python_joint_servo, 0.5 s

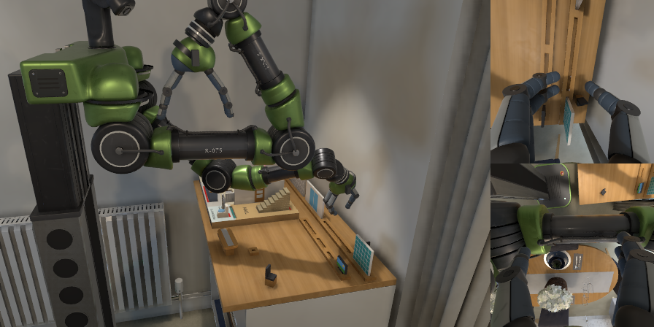R joints 5 81 131 3 109 -2, 243 -241 1440, 0 0 -100, 100 0 0, 126, tips 0 -75 146, 12 74 147, -12 74 147. L joints -27 45 64 -36 -69 -155, 754 -3 1015, 18 27 -95, 98 2 19, 37, tips 0 28 145, 12 -26 146, -12 -27 146. Torso joints 635. Base. Camera 169 -1037 1636, 21 90 -37, 97 -23 1
right.servo_j([0.079, 1.406, 2.288, 0.054, 1.894, -0.043])
right.gripper.move(0.126)
right.move_thumb(0.000, -0.075, 0.146)
right.move_index(0.012, 0.074, 0.147)
right.move_middle(-0.012, 0.074, 0.147)
left.servo_j([-0.468, 0.789, 1.111, -0.621, -1.201, -2.708])
left.gripper.move(0.037)
left.move_thumb(0.000, 0.028, 0.145)
left.move_index(0.012, -0.026, 0.146)
left.move_middle(-0.012, -0.027, 0.146)
torso.move(0.635)
base.move(0.000, 0.000, 0.000)

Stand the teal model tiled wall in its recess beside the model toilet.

left.servo_j([-0.522, 0.822, 1.019, -0.679, -1.103, -2.712])
left.gripper.move(0.038)
left.move_index(0.012, -0.027, 0.146)
